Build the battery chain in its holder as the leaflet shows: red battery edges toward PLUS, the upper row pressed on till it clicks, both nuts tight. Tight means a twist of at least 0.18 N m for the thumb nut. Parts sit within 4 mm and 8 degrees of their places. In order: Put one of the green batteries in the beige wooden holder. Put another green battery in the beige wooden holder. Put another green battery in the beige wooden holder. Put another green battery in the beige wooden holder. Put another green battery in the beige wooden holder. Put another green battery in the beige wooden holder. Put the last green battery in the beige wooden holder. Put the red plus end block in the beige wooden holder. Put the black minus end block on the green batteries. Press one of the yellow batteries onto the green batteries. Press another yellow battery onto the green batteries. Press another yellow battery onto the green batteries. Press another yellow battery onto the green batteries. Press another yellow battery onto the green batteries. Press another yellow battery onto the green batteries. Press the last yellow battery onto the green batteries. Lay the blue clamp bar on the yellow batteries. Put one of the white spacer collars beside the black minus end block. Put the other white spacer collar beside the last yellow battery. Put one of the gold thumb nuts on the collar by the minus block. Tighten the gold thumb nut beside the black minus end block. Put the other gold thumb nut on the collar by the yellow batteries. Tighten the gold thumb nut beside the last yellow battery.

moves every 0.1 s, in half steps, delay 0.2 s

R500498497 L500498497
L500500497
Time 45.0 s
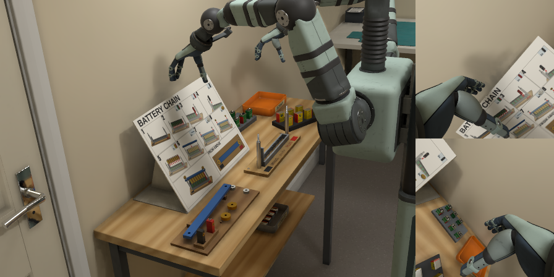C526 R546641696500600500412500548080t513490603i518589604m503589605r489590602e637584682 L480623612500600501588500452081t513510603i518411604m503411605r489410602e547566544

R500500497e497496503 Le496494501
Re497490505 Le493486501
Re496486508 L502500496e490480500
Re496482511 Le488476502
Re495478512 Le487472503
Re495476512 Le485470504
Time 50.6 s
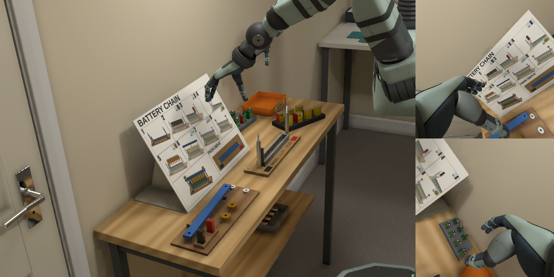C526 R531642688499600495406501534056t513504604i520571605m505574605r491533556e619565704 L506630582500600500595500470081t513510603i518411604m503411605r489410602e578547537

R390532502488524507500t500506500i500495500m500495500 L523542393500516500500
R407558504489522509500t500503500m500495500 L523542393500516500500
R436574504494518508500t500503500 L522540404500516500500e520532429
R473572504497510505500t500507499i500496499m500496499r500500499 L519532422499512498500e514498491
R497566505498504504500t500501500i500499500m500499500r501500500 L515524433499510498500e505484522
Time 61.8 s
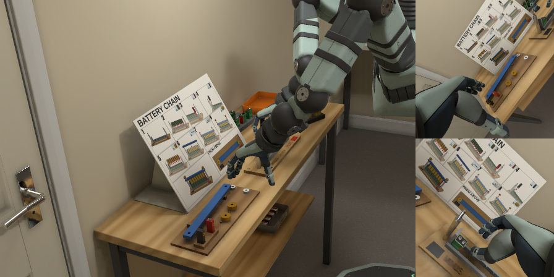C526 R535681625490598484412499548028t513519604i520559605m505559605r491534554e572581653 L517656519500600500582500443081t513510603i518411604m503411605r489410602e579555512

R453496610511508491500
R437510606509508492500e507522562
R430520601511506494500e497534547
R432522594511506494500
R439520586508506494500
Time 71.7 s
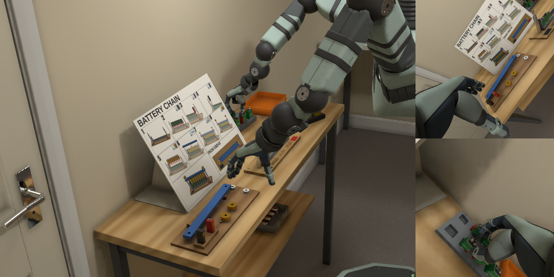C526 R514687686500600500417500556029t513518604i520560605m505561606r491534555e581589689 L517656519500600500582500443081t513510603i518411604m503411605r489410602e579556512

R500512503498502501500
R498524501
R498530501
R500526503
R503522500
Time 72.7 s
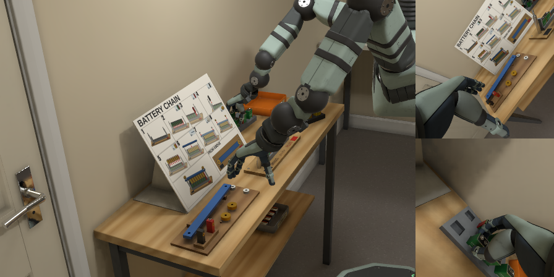C526 R514696686500600500418500557022t513521604i520557606m505557606r491534555e578595688 L517656519500600500582500443081t513510603i518411604m503411605r489410602e579556512

Rt500503500
R501496502t500506498i499496498m500497498
R503484500t502521492i498491496m499491495r500501498
R503470497t504531485i497486494m499486492r500500497
R512464483t504529486
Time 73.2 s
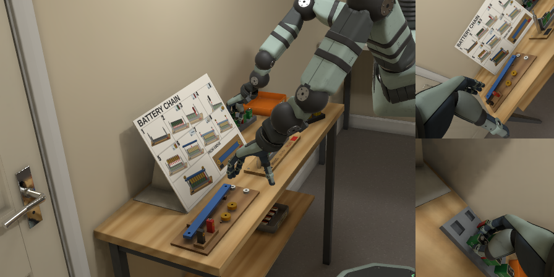C526 R514695686500600500418500557013t513526604i520551605m505551605r491534554e579594689 L517656519500600500582500443081t513510603i518411604m503411605r489410602e579556512

R521464462t504530486i498484494m499485493r500500498
R530472439500498500500t503529486r500500498e499478486
R539482421t503527487m499486493r500500498
R545488406500496500500t503525489i497486495m500487494r500501498
R550490397500494500500t503523490i497488495m500488494r500501498
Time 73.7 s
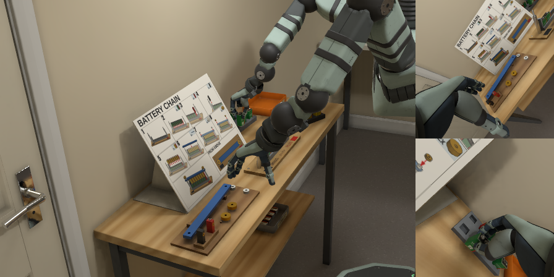C526 R520687673500600500417500556011t512527604i521551605m505551605r491534551e579587685 L517656519500600500582500443081t513510603i518411604m503411605r489410602e579555512

R553492394500494500500t502521492i498489496m499489495r500501498
R550492394500494500500t502519493m499490496r500501498
R547494402500494500500i498490496
R544496412500494500500t502518493m500491496r500501499
R539500424t502518494i498491497
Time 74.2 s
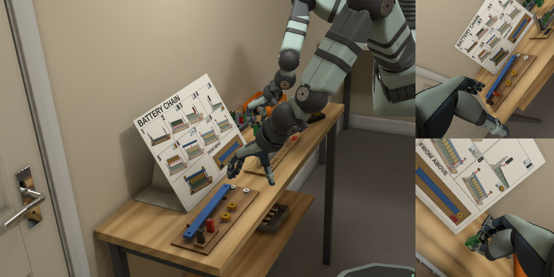C526 R532685647499600500414500551012t512527604i520551605m505551605r491535548e574584671 L517656519500600500582500443081t513510603i518411604m503411605r489410602e579555512

R532504438499498498500
R521510459t502520492i499489496m499490495
R514516479
R508512491
Rt502521492
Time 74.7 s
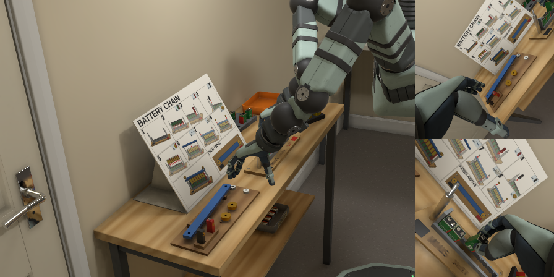C526 R540686630500600499413500549012t512527604i520551605m505551605r491536547e571584654 L517656519500600500582500443081t513510603i518411604m503411605r489410602e579555512

Rt503522491i498488496m500490495
Rm500489495
hold
R499500498t502522491m500490495
R496502495500498503500
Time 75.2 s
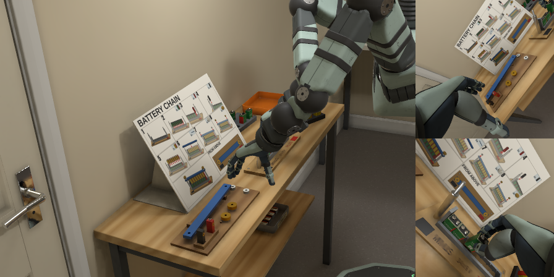C526 R541687629500600499413500549012t513527604i519551605m505551605r491536547e570586653 L517656519500600500582500443081t513510603i518411604m503411605r489410602e579555512

R496504493t502521492i499489496m500490496
R498504494498500501500
R499506496498500501500t502520493m499491496
R500508500t502519493i498490496
R501510502t502518494e495516504
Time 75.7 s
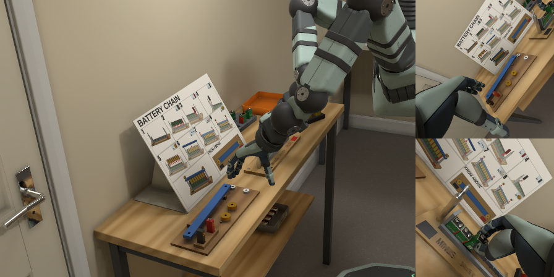C526 R539689628499600499412500548012t512527604i520551605m506552605r491536547e570587651 L517656519500600500582500443081t513510603i518411604m503411605r489410602e579555512

R503510500i498491497
R504510502
R501510502t502519493
R501510502
R501510502
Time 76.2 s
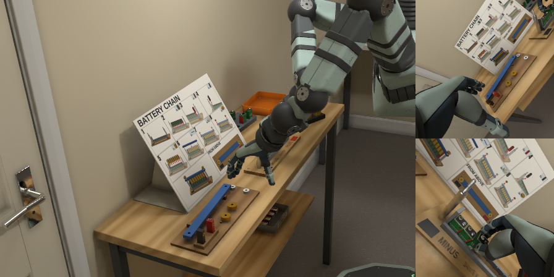C526 R539692628499600499412500548012t512526604i520551605m505551605r491536547e569590651 L517656519500600500582500443081t513510603i518411604m503411605r489410602e579555512

R503508503
R503506503
hold
hold
Rt501515495i499492497m500493497
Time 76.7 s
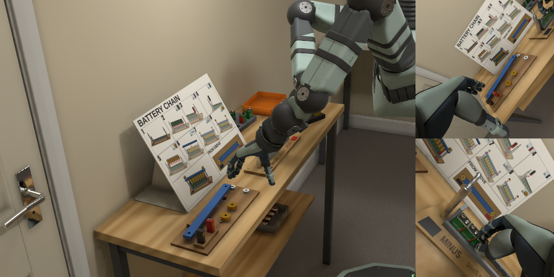C526 R539694628499600499412500548012t512526604i520551605m505551605r491536547e568592651 L517656519500600500582500443081t513510603i518411604m503411605r489410602e579555512

R501500502500502500500t500505499i500497499m500498499
Rt500499500i500501500m500501500
hold
Ri500501500m500501500
Rt500500499i500501500m500501500
Rt500498500i500503500m500503500
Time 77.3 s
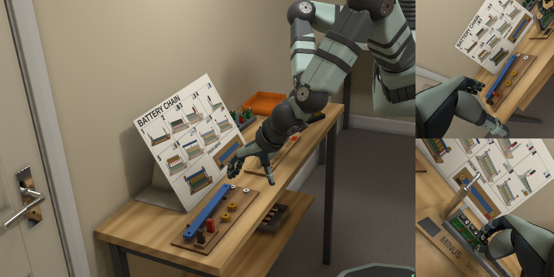C526 R539694628499600499413500549016t512524604i520552605m505552605r491536547e568592651 L517656519500600500582500443081t513510603i518411604m503411605r489410602e579555512

R503496500t500494500i500507500m500506500r500499502
R504478502t500494500m500506500r500499504
R501458507t500497500r500499504
R493454529r500499505
R483460555r500499504
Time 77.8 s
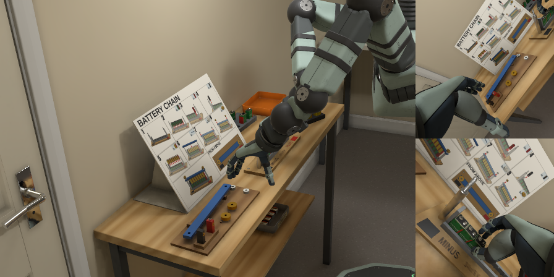C526 R539690628499600499413499549028t512518604i520559605m505559605r491535551e569588652 L517656519500600500582500443081t513510603i518411604m503411605r489410602e579555512

R472474582r500499503
R466486600500502500500t501499500i500501500m500501500
R462494609500504500500r500500501e525500591
R462498611500504500500e527508587
R463500613502504499500e529510577
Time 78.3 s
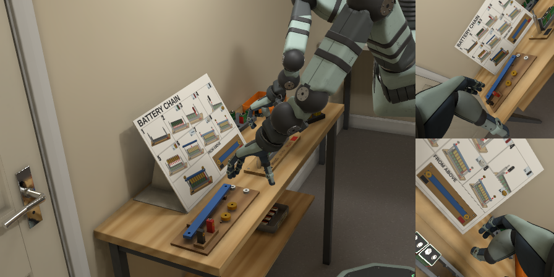C526 R531683648499600499413499550029t512518604i520560605m505560605r491534555e574583668 L517656519500600500582500443081t513510603i518411604m503411605r489410602e579555513

R462500611502506499500
R462500611500506500500
R463500610500504500500
R466502603500504500500
R468502593
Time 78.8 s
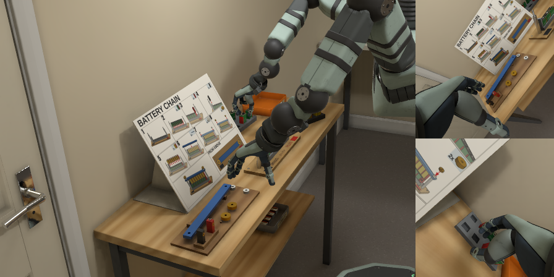C526 R519684682500600500416500554030t513518604i520560605m505560605r491534555e583586690 L517656519500600500582500443081t513510603i518411604m503411605r489410602e579556512

R472504580500502500500
R478506565
R487510544
R493512526
R497508513
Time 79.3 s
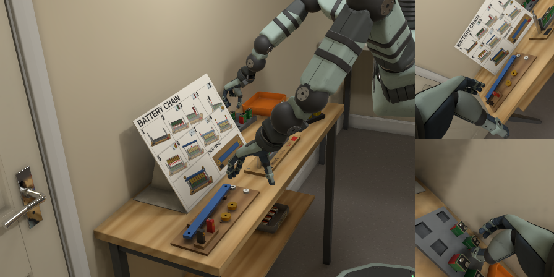C526 R511686702500600499417500556030t513518604i520560605m505561605r491534555e585591695 L517656519500600500582500443081t513510603i518411604m503411605r489410602e579556512

R500502503
hold
hold
R502512499503502500500
R499524498
R500528500
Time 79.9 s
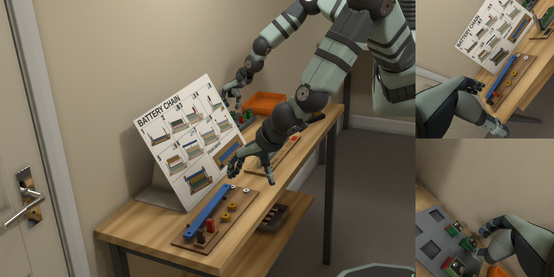C526 R510688703500600500417500556030t513518604i520560605m505561605r491534555e584593695 L517656519500600500582500443081t513510603i518411604m503411605r489410602e579556512

R501528502
R503522500
R503514500t500501500i500498500m500498500
R503508500t500505500i500494500m500495500
Rt500508500m500492500
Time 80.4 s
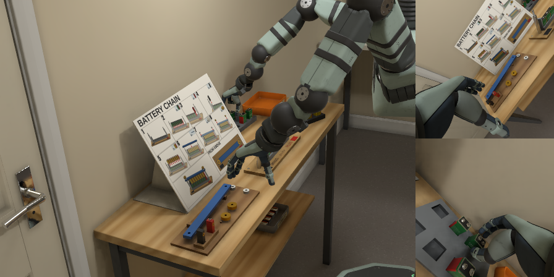C526 R510695703500600501418500557030t513518604i520560605m505561605r491534555e582597694 L517656519500600500582500443081t513510603i518411604m503411605r489410602e579556512

Rt500510500i500494500m500495500
Rt500503500i500494500m500495500
Rt500503500m500496500
R503496500t501512496i499493498m500493497r500500499
R503484500t503527489i498488495m499488494r500500497
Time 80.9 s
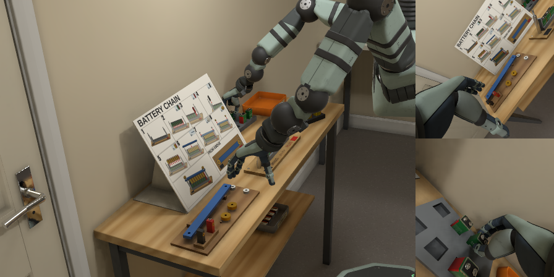C526 R510696703500600501418500557015t513525605i520553606m505553606r491534555e581598694 L517656519500600500582500443081t513510603i518411604m503411605r489410602e579556512

R503466500t504532484i497486493m499486492
R505446496t503528486i497487494m499488493r500500498
R508434488t503528487i497485494m500486493r500500498e518460506
R521434462t503527488r500500498
R535444432500498500500r500500498
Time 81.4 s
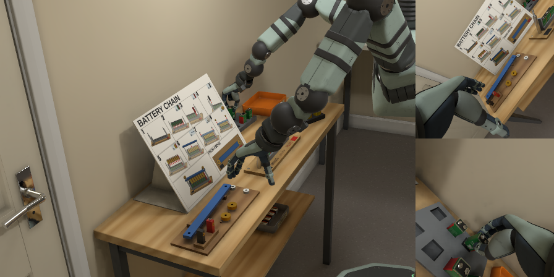C526 R510689703500600501417499556011t513528604i519552605m504551605r491534552e583593694 L517656519500600500582500443081t513510603i518411604m503411605r489410602e579556512

R546468405500496500500t502526489i499485495m499487494r500501498
R553492392500496500500t502524490i499486495r500501498
R555508388500496500500t502523491i498487496m498488495r500501498
R558514388499496498500t502521491i498489496m498489495r500501498
R558516388499494498500t502520493i498490497m498490496
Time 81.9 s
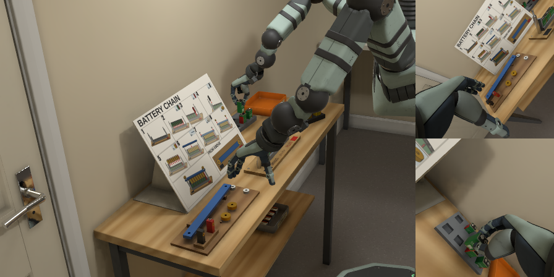C526 R522678680499600501416499554012t513527604i521551605m507551605r491535549e584580689 L517656519500600500582500443081t513510603i518411604m503411605r489410602e579555512

R557516389500494500500t501518493i498491496m499491496r500501499
R553514394500496500500t501517494i498491497
R550514403m500492497e465514420
R542516416500498500500t502519493m500491496
R535518432i499490496
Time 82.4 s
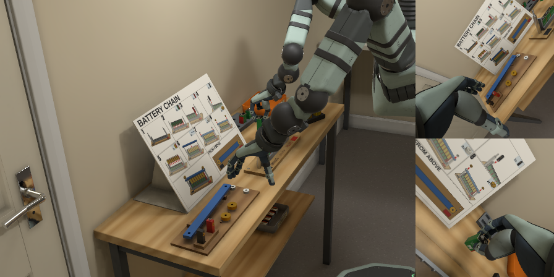C526 R535682652500600501414499550012t513527604i520552605m505551605r491536547e576580672 L517656519500600500582500443081t513510603i518411604m503411605r489410602e579555512

R524520457m500490496
R515522477
R508514491498498501500t502520492
Rt502521492i498490496m499489495
hold
